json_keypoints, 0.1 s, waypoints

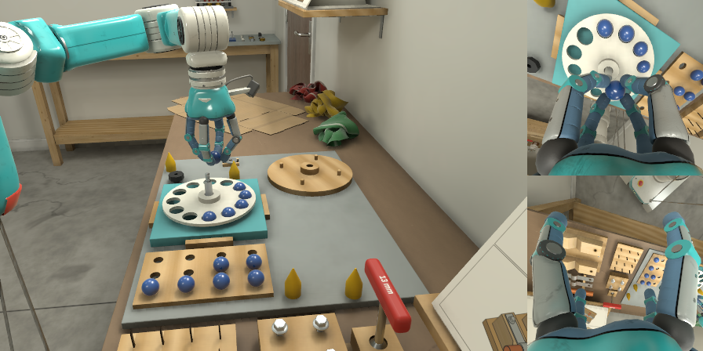R 404 -110 321, 0 0 -100, 0 100 0, 126, tips 0 -73 123, 72 0 123, 0 72 123, -72 0 123. L 379 385 135, 1 0 -100, 98 21 1, 21, tips 0 18 123, 18 0 123, 0 -17 123, -18 0 123. Base. Camera 732 -188 425, -37 82 -45, 92 40 -2
{"right": {"points": [404.5, -110.5, 440.8, 404.3, -183.5, 320.8, 404.3, -37.4, 320.8], "thumb": [0.0, -72.6, 123.2], "index": [72.4, 0.0, 123.3], "middle": [0.0, 72.4, 123.3], "ring": [-72.4, 0.0, 123.3]}, "left": {"points": [378.1, 385.8, 255.3, 399.3, 389.7, 135.5, 358.7, 381.1, 135.2], "thumb": [0.0, 17.6, 123.3], "index": [17.6, 0.0, 122.7], "middle": [0.0, -17.3, 123.0], "ring": [-17.7, 0.0, 122.6]}, "base": [0.0, 0.0, 0.000]}

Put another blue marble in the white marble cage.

{"right": {"points": [405.5, -110.4, 440.9, 405.4, -183.4, 320.8, 405.4, -37.3, 320.9]}, "left": {"points": [367.9, 434.9, 255.3, 381.1, 438.9, 135.4, 355.3, 431.6, 135.3], "thumb": [0.0, 14.4, 121.5], "index": [14.0, 0.0, 121.3], "middle": [0.0, -12.4, 120.8], "ring": [-13.9, 0.0, 121.1]}, "base": [-0.7, 0.0, 0.001]}
